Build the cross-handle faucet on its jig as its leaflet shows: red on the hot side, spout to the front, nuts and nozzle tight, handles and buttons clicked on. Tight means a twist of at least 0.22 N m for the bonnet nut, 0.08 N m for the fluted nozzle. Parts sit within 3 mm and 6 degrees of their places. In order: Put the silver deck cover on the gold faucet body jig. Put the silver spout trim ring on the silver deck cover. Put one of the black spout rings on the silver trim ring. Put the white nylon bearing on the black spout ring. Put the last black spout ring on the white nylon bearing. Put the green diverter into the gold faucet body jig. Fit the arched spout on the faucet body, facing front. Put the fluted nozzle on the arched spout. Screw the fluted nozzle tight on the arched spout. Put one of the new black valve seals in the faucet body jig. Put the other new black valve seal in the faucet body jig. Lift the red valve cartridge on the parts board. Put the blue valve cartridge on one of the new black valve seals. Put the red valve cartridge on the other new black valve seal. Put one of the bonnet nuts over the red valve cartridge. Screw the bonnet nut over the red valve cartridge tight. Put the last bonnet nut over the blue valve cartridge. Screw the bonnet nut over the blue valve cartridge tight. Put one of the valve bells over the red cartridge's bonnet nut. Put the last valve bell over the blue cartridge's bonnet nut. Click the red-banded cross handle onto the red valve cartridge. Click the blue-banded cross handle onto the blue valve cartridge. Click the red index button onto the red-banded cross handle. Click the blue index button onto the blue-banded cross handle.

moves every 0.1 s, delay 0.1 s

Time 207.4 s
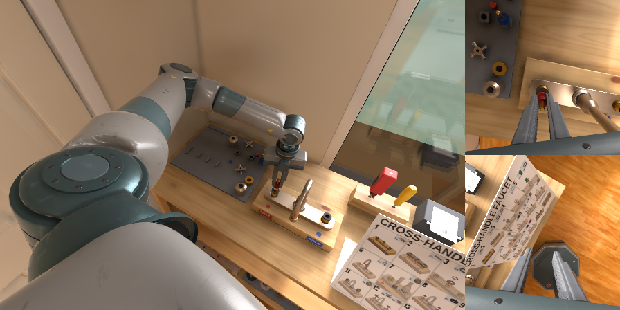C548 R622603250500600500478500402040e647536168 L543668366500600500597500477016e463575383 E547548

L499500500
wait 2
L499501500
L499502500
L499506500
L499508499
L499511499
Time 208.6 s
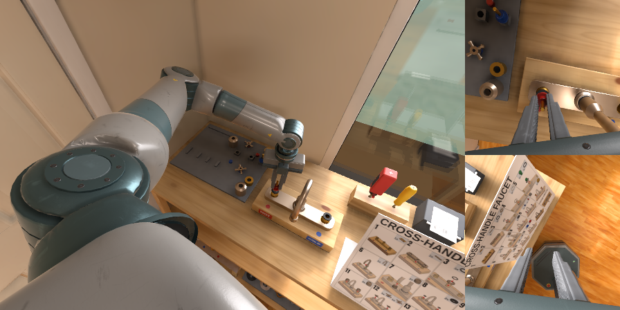C548 R622603250500600500478500402040e647536168 L542672366500600500597500477016e463578383 E547548

L499499499500500500500
hold
hold
L499505500
L499510500
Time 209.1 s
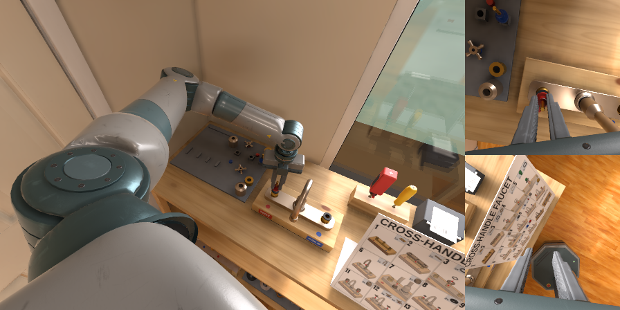C548 R622603250500600500478500402040e647536168 L542673366500600500597500478016e463578383 E547548

L499512499
L500509499
hold
hold
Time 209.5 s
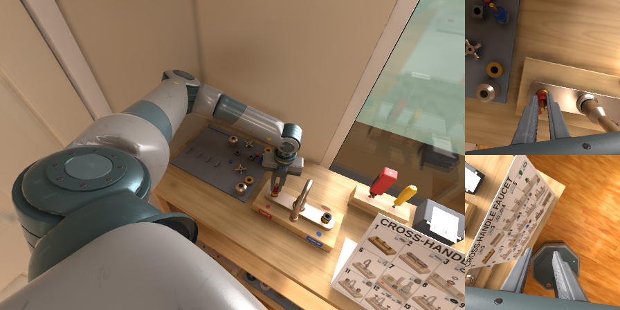C548 R622603250500600500478500402040e647536168 L542676366500600500597500478016e464579382 E547548

hold
L500501499500500500515
L499501499500500500511
hold
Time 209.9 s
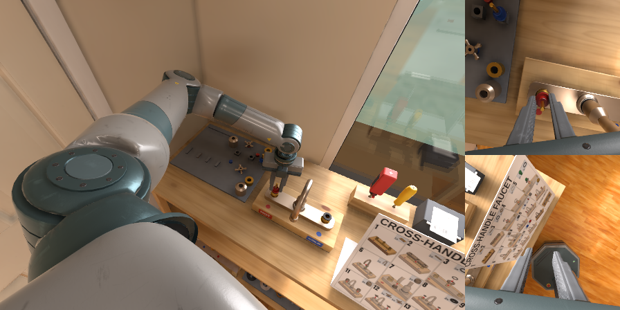C548 R622603250500600500478500402040e647536168 L543676366500600500597500478031e464580382 E547548

L499499500
hold
hold
hold
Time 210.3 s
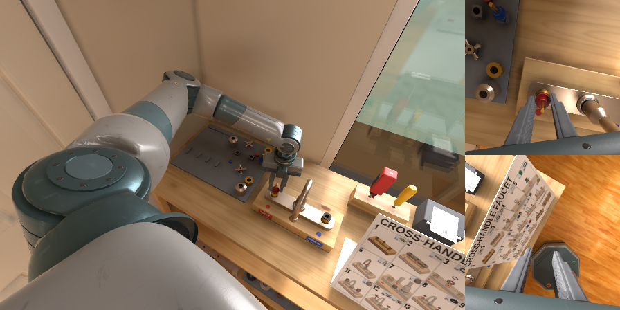C548 R622603250500600500478500402040e647536168 L542677366500600500597500478029e464580382 E547548

L500490499
L500481499
L499469499
L499464501
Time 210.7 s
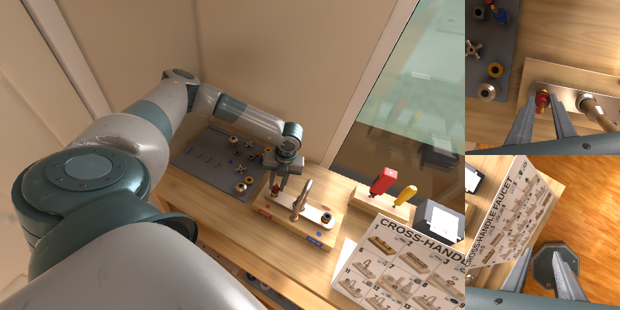C548 R622603250500600500478500402040e647536168 L543674366500600500597500478029e464579382 E547548

L497467511
L496474523
L494489539
L492502551
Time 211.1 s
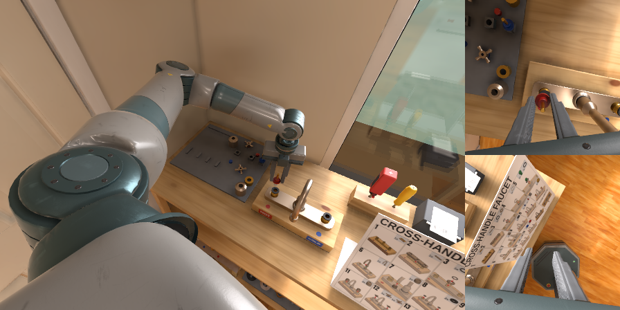C548 R622603250500600500478500402040e647536168 L542665369500600501597500478029e461574384 E547548

L491513559
L490519561e499503499
L491521562e504504499
L490521562e507505499
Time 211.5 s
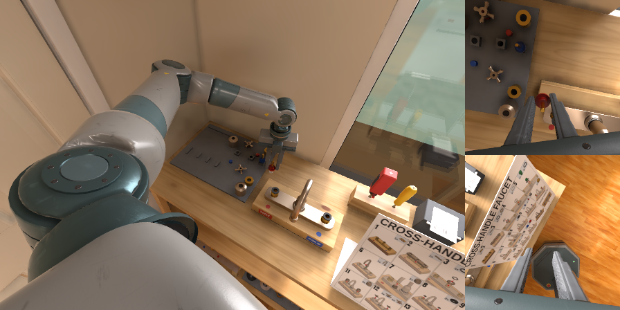C548 R622603250500600500478500402040e647537168 L540668388500600500597500478029e459573383 E547548

L491521562
L491521561
L492519554
L493517544
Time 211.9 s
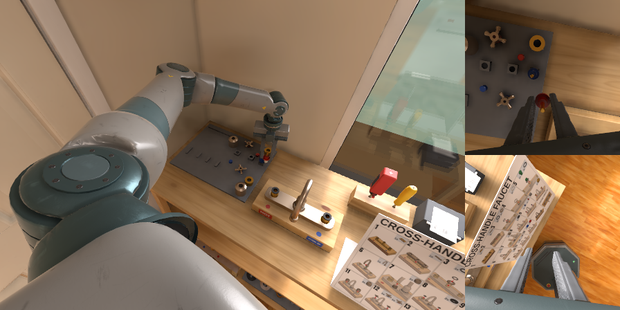C548 R622603250500600500478500402040e647536168 L537675408500600499597500478029e461575383 E547548

L495511528
hold
hold
hold
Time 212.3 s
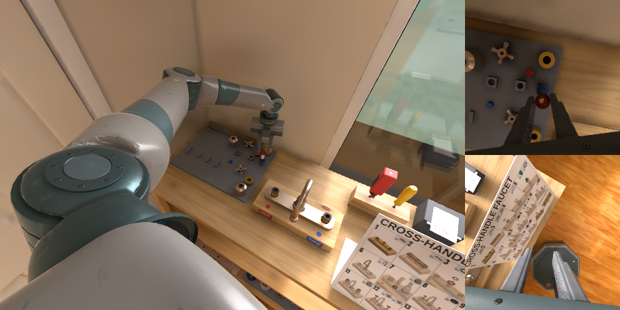C548 R622603250500600500478500402040e647536168 L536679417500600500597500478028e465578382 E547548

hold
hold
hold
hold
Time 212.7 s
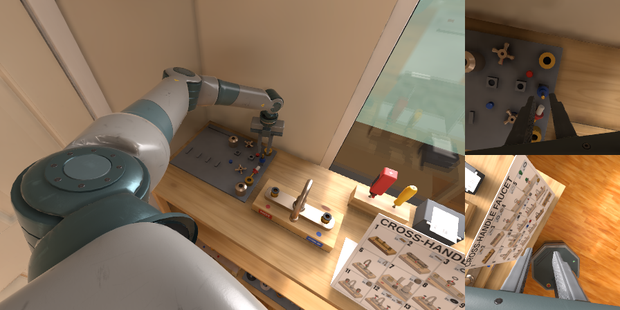C548 R622603250500600500478500402040e647536168 L536679417500600500597500478027e465578382 E547548

L500512499
L501524499
L501534498
L500533499
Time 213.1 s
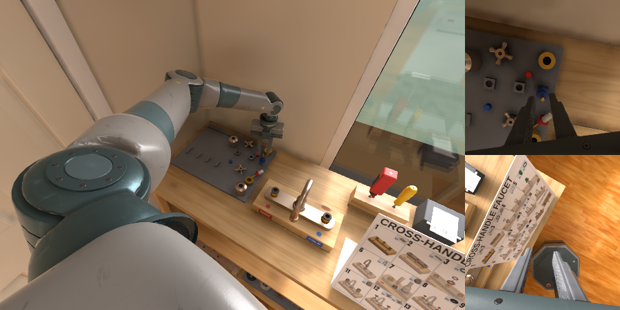C548 R622603250500600500478500402040e647536168 L536683417500600500597500478027e466579382 E547548

L500525499
L499516499
hold
hold
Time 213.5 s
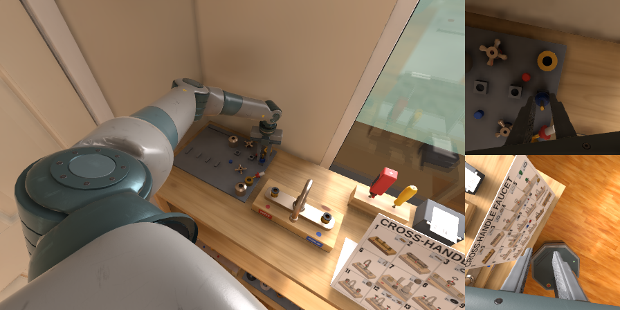C548 R622603250500600500478500402040e647536168 L536691417500600500597500478027e469584380 E547548

hold
L500499499500500500493
hold
L499499499500500500488
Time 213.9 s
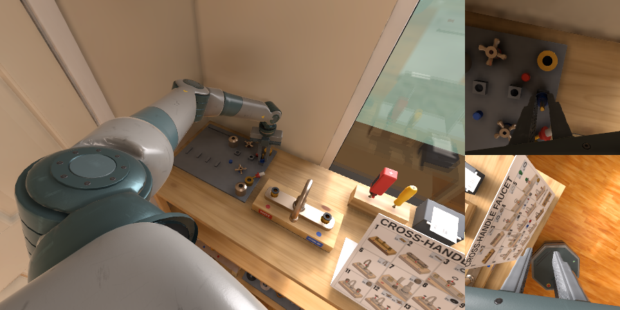C548 R622603250500600500478500402040e647536168 L536692417500600500597500478020e469585380 E547548

hold
L499496499
L499482499
L500468499
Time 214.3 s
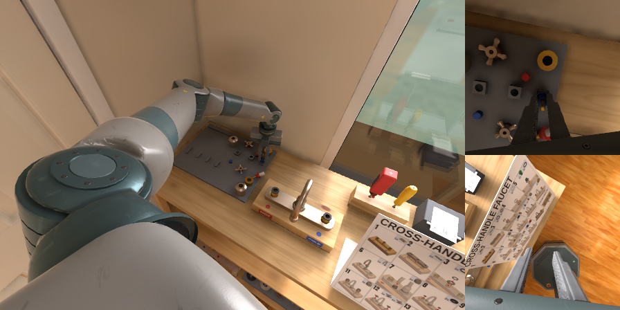C548 R622603250500600500478500402040e647536168 L536692417500600500597500478016e469585380 E547548

L500468499
L499478499
hold
hold
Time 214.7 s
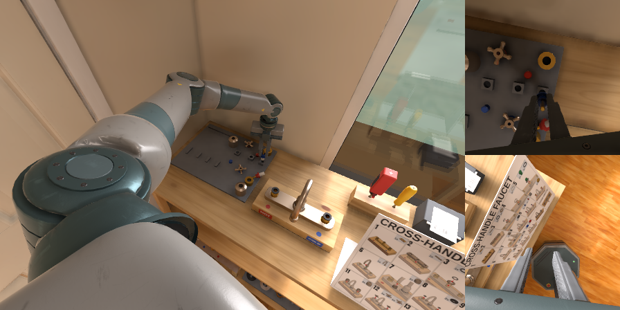C548 R622603250500600500478500402040e647536168 L536683417500600500597500478016e467581382 E547548

hold
hold
L506492487
L514486475
